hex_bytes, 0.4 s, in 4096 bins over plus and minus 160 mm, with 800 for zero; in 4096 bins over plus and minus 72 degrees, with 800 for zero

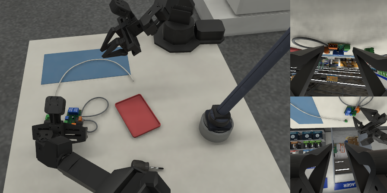R -119 539 610, -83 51 -24, 27 -2 -96, 27. L -234 715 466, 3 63 77, -100 0 3, 60. Camera 735, 0 78 63, 100 -1 0

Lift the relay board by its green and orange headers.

8008008008008008009747FA8018047FC8007FE826
